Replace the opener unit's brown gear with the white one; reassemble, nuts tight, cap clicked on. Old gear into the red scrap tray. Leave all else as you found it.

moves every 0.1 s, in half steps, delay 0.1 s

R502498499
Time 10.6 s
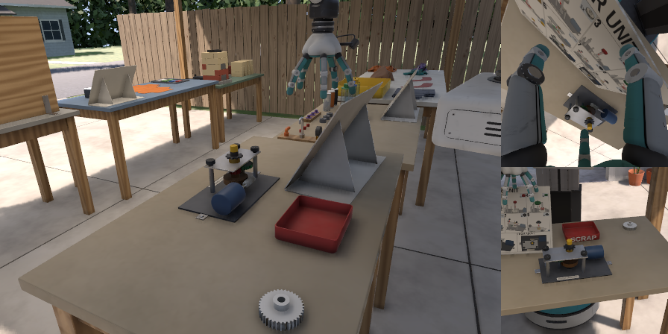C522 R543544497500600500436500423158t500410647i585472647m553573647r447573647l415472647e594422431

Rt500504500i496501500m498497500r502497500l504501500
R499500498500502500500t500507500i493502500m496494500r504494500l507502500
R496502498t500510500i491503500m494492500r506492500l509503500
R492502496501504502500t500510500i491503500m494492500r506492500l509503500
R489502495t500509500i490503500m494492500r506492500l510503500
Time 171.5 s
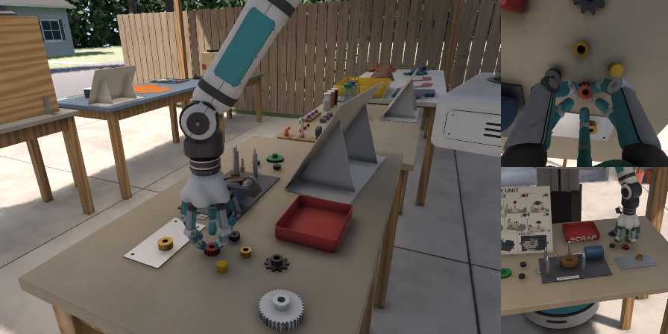C522 R472600401500600500406500466039t500473646i526492646m516522647r484522647l475491647e540460400

R510440575500496500500
R513450593500496500500
R512456599502496499500
R513460600502494499500
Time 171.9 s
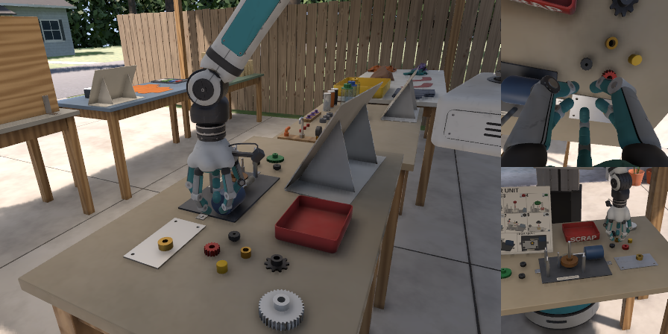C522 R475589420500600500407500463039t500473646i526492646m516522647r484522647l475491647e545452410

R512460599500494500500
R513460600500496500500
R513460600500496500500
R513462600502494499500
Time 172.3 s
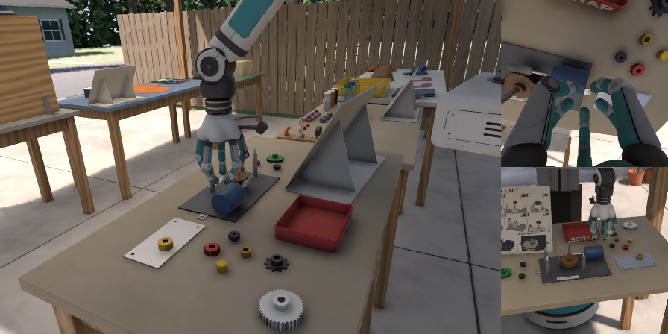C522 R477581441500600499409500459039t500473646i526492646m516522647r484522647l475491647e549449420

R513462600503494501500
R513462597501494502500
R514466595500496500500
R513474586500496500500
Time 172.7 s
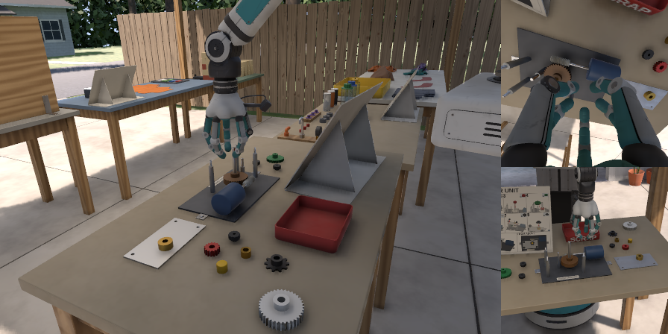C522 R479573462500600500410499456039t500473646i526492646m516522647r484522647l475491647e553448429

R511484573502496499500
R508500555
R507518539500498500500
R505544521
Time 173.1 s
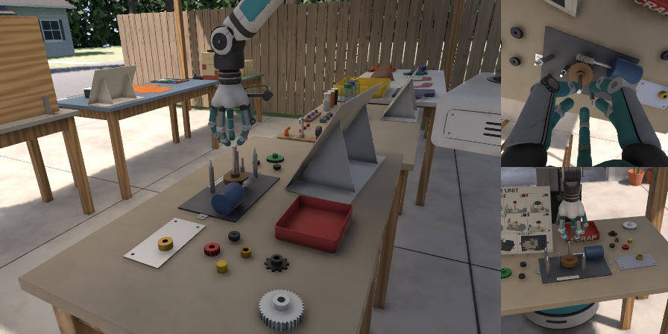C522 R481573474500600500412500453039t500473646i526492646m516522647r484522647l475491647e554452434

R503566508
R503576501
R502576499
R503564498
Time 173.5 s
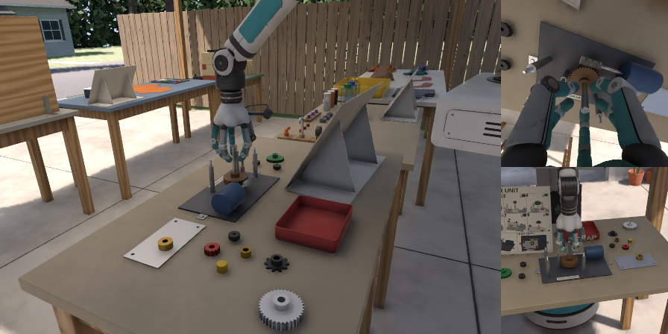C522 R481589475500600499412500453039t500473646i526492646m516522647r484522647l475491647e549461437

R503550501t500501500i499500500m499498500r501498500l501501500
R503534501t500505500i495501500m497496500r503496500l505502500
R503522501m497496500r503496500
R503510501t500505500i495502500m497496500r503496500l505502500
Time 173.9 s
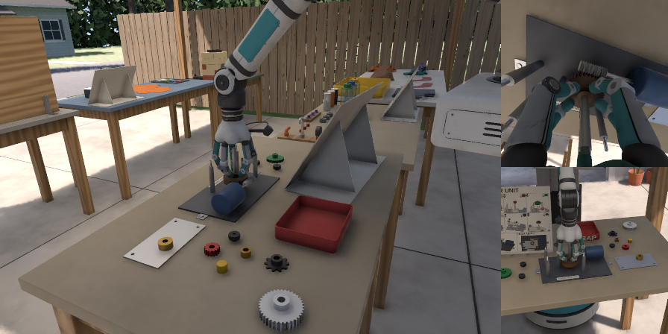C522 R481598475500600500412500453032t500476646i523492647m514519647r486519647l478493647e547466439

Rt500505500i495502500m497496500r503495500l505502500
Rt500505500i495502500m497496500r503496500l505502500
Rt500505500i495502500m497495500r503495500l505502500
Rt500499500i499500500m500499500r504495500l501500500
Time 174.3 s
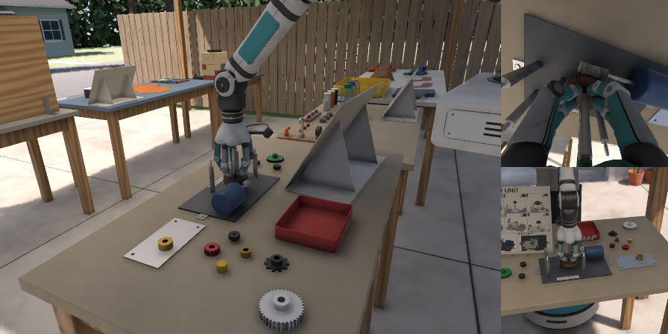C522 R481598475500600500412500453024t500481647i519494647m512517648r489516647l482494648e547466439

Rt500505497i493502496m495493496r504494496l507502496
R503498498t500510495i486504492m491488492r508489492l514504492
R504486499t500514492i481507488m488484488r511485488l519507488
R503468501t500513493
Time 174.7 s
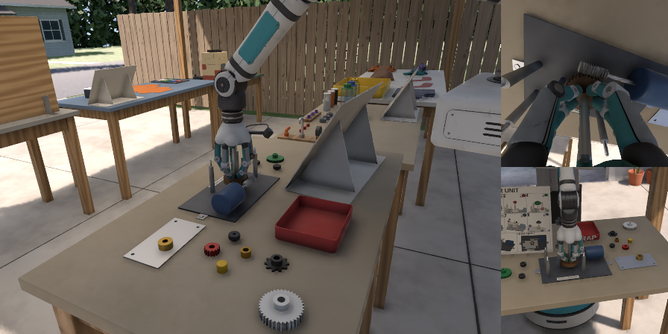C522 R481597475500600500412500453021t500481646i518494647m511515647r490514647l483494647e547466439

R503450501i482506489
R503442498l517507490
R502438499
R503438501
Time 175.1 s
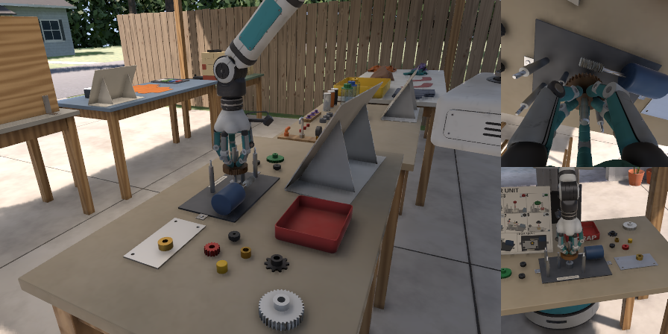C522 R481586475500600500412500453020t500482646i518495646m511515646r490514646l483494646e550459437

R503438501
R503438501
R503438501
R506442498
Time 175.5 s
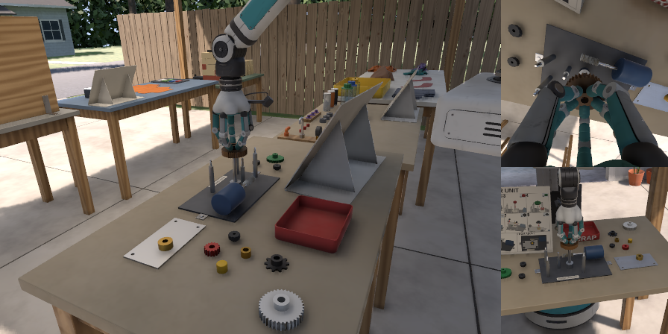C522 R481573475500600500412500453020t500482646i518495646m511515647r490514646l483494646e554452435

R517456486
R532474469i482505490m491484490r510486490
R548496450
R562514438
